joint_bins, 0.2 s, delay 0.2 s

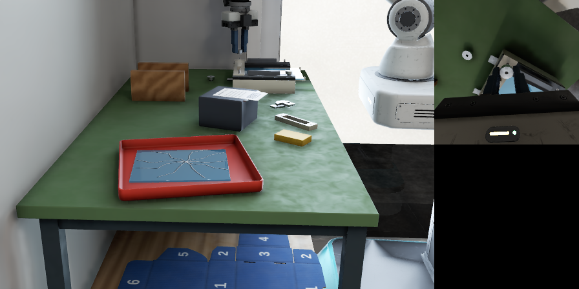R joints 26 32 103 0 45 -153, 538 -234 98, 0 0 -100, -79 -61 0, 24. Torso joints 484. Base. Camera 435 1506 402, 9 -93 -34, -99 -10 0

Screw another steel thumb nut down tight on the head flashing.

129 128 128 129 127 124 40 128 128 128 128
